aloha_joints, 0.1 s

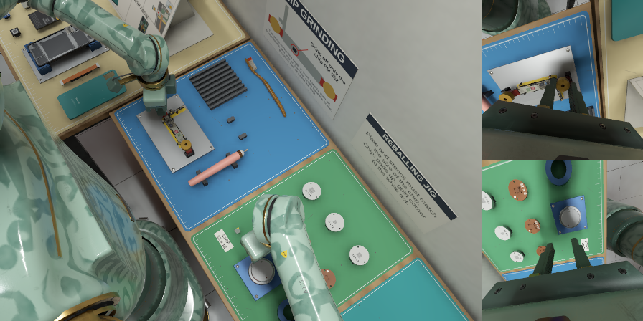R joints 66 49 -89 122 -148 100 -46, 349 -189 117, 1 0 -100, -100 0 -1, 34. L joints 45 54 -77 117 81 -94 -117, 333 240 50, 0 0 -100, 48 88 0, 24. Torso joints 404. Base. Camera 189 -283 990, 23 29 -93, 84 -55 3
[0.789, 0.947, -1.337, 2.043, 1.416, -1.649, -2.046, 0.22, 1.145, 0.848, -1.550, 2.129, -2.586, 1.744, -0.796, 0.31, 0.404, 0.000, 0.000, 0.000]

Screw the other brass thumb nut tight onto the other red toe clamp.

[0.812, 0.947, -1.366, 2.043, 1.422, -1.639, -2.568, 0.00, 1.145, 0.849, -1.550, 2.130, -2.586, 1.743, -0.796, 0.31, 0.404, 0.000, 0.000, 0.000]
